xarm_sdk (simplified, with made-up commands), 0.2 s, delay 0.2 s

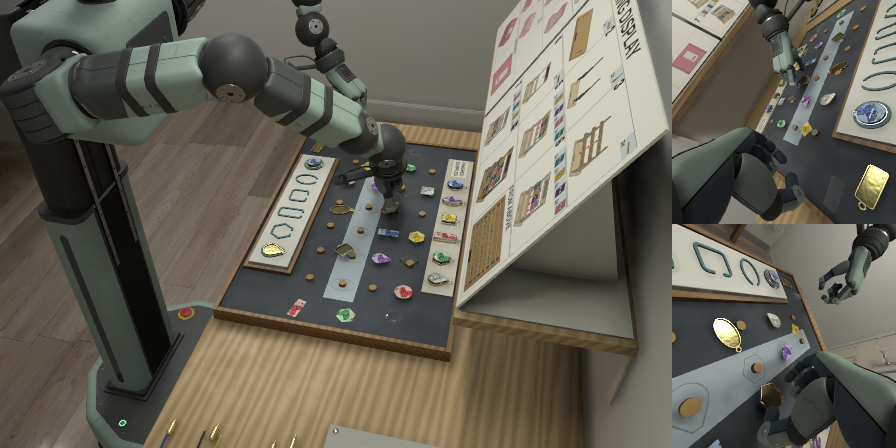R 539 44 40, 18 -5 -98, -25 96 -9, 23, tips 14 15 91, 14 64 92, 5 36 62, -9 34 55. L 408 248 83, 0 1 -100, -92 38 0, 7, tips 15 -25 91, 15 -54 92, 5 -36 63, -8 -34 55. Base. Camera 705 -895 805, -21 73 -65, 97 26 -3
right.set_servo_cartesian([538.8, 43.6, 40.0, -174.6, 9.5, -164.4])
right.set_gripper_position(241)
right.move_thumb(13.7, 14.6, 90.8)
right.move_index(13.7, 63.7, 91.9)
right.move_middle(5.1, 36.4, 62.1)
right.move_ring(-8.6, 33.9, 54.9)
left.set_servo_cartesian([408.3, 247.8, 82.9, -179.9, 0.4, -112.4])
left.set_gripper_position(79)
left.move_thumb(14.7, -25.0, 90.6)
left.move_index(14.5, -54.0, 91.9)
left.move_middle(5.5, -36.1, 62.7)
left.move_ring(-8.4, -33.5, 55.3)
base.move(0.0, 0.0, 0.0)

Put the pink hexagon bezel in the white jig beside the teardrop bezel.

right.set_servo_cartesian([542.3, 43.1, 21.8, -174.9, 9.2, -164.0])
right.set_gripper_position(243)
right.move_thumb(13.6, 14.4, 90.7)
right.move_index(13.7, 63.8, 91.9)
right.move_middle(5.2, 36.5, 61.9)
right.move_ring(-8.6, 33.9, 55.0)
left.set_servo_cartesian([408.7, 247.6, 82.7, -180.0, 0.4, -112.4])
left.set_gripper_position(81)
left.move_thumb(14.3, -24.5, 91.0)
left.move_index(14.4, -54.0, 91.9)
left.move_middle(5.5, -36.2, 62.8)
left.move_ring(-8.4, -33.5, 55.4)
base.move(-0.1, 0.0, 0.0)
